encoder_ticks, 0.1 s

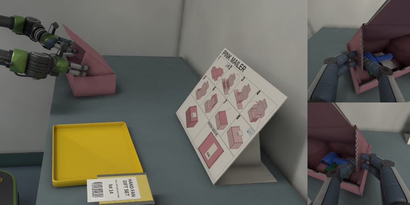R joints 7 -12 88 81 -66 3, 532 -115 114, 89 33 -32, 34 -94 0, 0, tips 0 -5 144, 12 12 145, -12 10 143. L joints 8 -12 87 81 -68 2, 534 118 115, 89 -34 -31, -36 -93 0, 0, tips 0 7 144, 12 -11 146, -12 -9 144. Torso joints 738. Base. Camera 312 -1374 584, 35 84 -43, 93 -35 9
2127,1908,3050,2969,1295,2077,0,0,-5,144,12,12,145,-12,10,143,2138,1916,3043,2966,1276,2073,0,0,7,144,12,-11,146,-12,-9,144,738,0,0,2048

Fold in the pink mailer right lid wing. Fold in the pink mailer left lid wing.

2125,1914,3047,2960,1288,2086,0,0,11,135,12,-8,137,-12,6,141,2137,1923,3037,2957,1268,2078,0,0,-4,139,12,4,141,-12,-8,144,737,0,0,2048
